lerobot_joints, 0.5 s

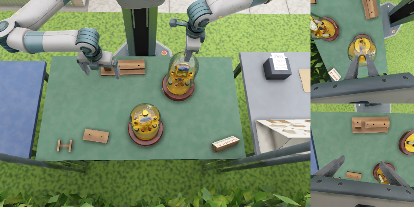R joints 88 49 -74 124 -83 102 91, 492 -229 268, -1 1 -100, 26 97 1, 128. L joints 121 38 -105 122 112 -82 -22, 482 156 331, 0 0 -100, -98 20 0, 25. Torso joints 738. Base. Camera 987 -85 1189, -33 8 -94, 14 99 3
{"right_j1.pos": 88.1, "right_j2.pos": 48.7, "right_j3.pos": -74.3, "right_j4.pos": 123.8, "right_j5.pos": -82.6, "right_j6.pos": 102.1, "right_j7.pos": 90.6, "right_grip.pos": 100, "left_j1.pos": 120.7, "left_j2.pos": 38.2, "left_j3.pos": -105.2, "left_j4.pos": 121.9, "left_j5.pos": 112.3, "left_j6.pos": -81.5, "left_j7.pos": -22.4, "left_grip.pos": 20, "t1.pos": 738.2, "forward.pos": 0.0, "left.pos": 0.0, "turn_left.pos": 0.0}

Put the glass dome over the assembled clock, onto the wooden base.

{"right_j1.pos": 88.1, "right_j2.pos": 48.7, "right_j3.pos": -74.3, "right_j4.pos": 123.8, "right_j5.pos": -82.5, "right_j6.pos": 102.1, "right_j7.pos": 90.7, "right_grip.pos": 100, "left_j1.pos": 119.6, "left_j2.pos": 38.1, "left_j3.pos": -105.8, "left_j4.pos": 122.5, "left_j5.pos": 110.9, "left_j6.pos": -80.7, "left_j7.pos": -21.9, "left_grip.pos": 0, "t1.pos": 737.8, "forward.pos": -0.1, "left.pos": 0.1, "turn_left.pos": 0.0}
